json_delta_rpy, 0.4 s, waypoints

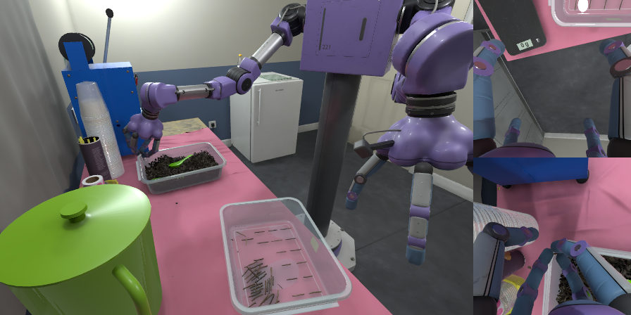R 733 -573 844, 13 -45 -88, -24 85 -47, 49, tips 0 -45 179, 10 0 179, 0 24 179, -10 0 179. L 763 347 984, 5 20 -98, 1 -98 -20, 195, tips 0 110 179, 110 0 179, 0 -110 179, -110 0 179. Camera 1220 286 1276, -71 -53 -46, -59 81 -1

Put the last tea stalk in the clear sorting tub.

{"right": {"position": {"x": 0.0, "y": -0.2, "z": -0.1}, "thumb": {"thumb_x": 0.0, "thumb_y": -0.4, "thumb_z": 0.0}, "index": {"index_x": -0.1, "index_y": 0.0, "index_z": 0.0}, "middle": {"middle_x": -0.1, "middle_y": -0.6, "middle_z": -0.6}, "ring": {"ring_x": 0.1, "ring_y": 0.0, "ring_z": 0.0}}, "left": {"position": {"x": -0.1, "y": 0.0, "z": 0.0}}}
